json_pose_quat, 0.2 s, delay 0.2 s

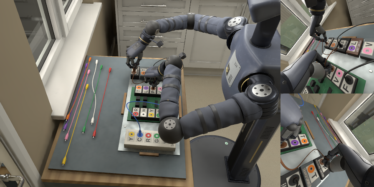R 550 -186 82, 2 0 -100, 83 56 2, 0, tips 13 42 124, 23 46 124, 5 56 126, -10 41 61, -21 40 56. L 444 -64 79, 1 -1 -100, -81 58 -1, 0, tips 16 -40 124, 24 -48 125, 6 -45 123, -10 -41 61, -21 -40 55. Base. Camera 445 889 977, 5 -70 -71, -100 -8 1
{"right": {"position": [0.550, -0.186, 0.082], "rotation": [0.009, 0.467, 0.884, 0.007], "gripper": 0.000, "thumb": [0.013, 0.042, 0.124], "index": [0.023, 0.046, 0.124], "middle": [0.005, 0.056, 0.126], "ring": [-0.010, 0.041, 0.061], "little": [-0.021, 0.040, 0.056]}, "left": {"position": [0.444, -0.064, 0.079], "rotation": [0.002, -0.458, 0.889, -0.005], "gripper": 0.000, "thumb": [0.016, -0.040, 0.124], "index": [0.024, -0.048, 0.125], "middle": [0.006, -0.045, 0.123], "ring": [-0.010, -0.041, 0.061], "little": [-0.021, -0.040, 0.055]}, "base": [0.000, 0.000, 0.000]}

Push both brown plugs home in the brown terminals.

{"right": {"position": [0.550, -0.186, 0.068], "rotation": [0.001, 0.467, 0.884, 0.000], "thumb": [0.016, 0.047, 0.122], "index": [0.023, 0.046, 0.125], "middle": [0.006, 0.048, 0.123]}, "left": {"position": [0.445, -0.064, 0.069], "rotation": [-0.002, -0.458, 0.889, 0.001], "thumb": [0.016, -0.046, 0.122], "index": [0.023, -0.046, 0.124], "middle": [0.006, -0.046, 0.124]}, "base": [0.000, 0.000, -0.001]}
